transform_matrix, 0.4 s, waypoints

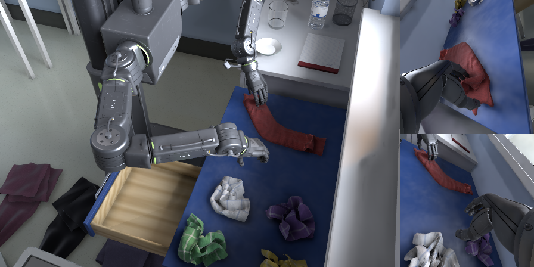R 496 -291 251, 0 1 -100, 64 77 0, 45, tips 13 11 104, 18 68 105, 4 68 105, -10 68 102, -23 69 92. L 427 89 128, 11 9 -99, -64 77 0, 58, tips 13 -4 104, 18 -75 106, 3 -75 105, -11 -75 103, -23 -74 92. Base. Camera 606 -992 1217, -23 60 -77, 95 32 -3
right matrix: -0.765 0.644 0.000 0.496 0.644 0.765 0.006 -0.291 0.004 0.004 -1.000 0.251; gripper: 0.045; thumb: 0.013 0.011 0.104; index: 0.018 0.068 0.105; middle: 0.004 0.068 0.105; ring: -0.010 0.068 0.102; little: -0.023 0.069 0.092
left matrix: -0.760 -0.642 0.106 0.427 -0.636 0.767 0.088 0.089 -0.138 0.000 -0.990 0.128; gripper: 0.058; thumb: 0.013 -0.004 0.104; index: 0.018 -0.075 0.106; middle: 0.003 -0.075 0.105; ring: -0.011 -0.075 0.103; little: -0.023 -0.074 0.092
base: 0.000 0.000 0.000

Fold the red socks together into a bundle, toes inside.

right thumb: 0.012 0.010 0.104; ring: -0.011 0.067 0.102; little: -0.023 0.070 0.092
left matrix: -0.760 -0.642 0.106 0.427 -0.636 0.767 0.088 0.090 -0.138 -0.001 -0.990 0.123; middle: 0.003 -0.074 0.105; little: -0.024 -0.077 0.091
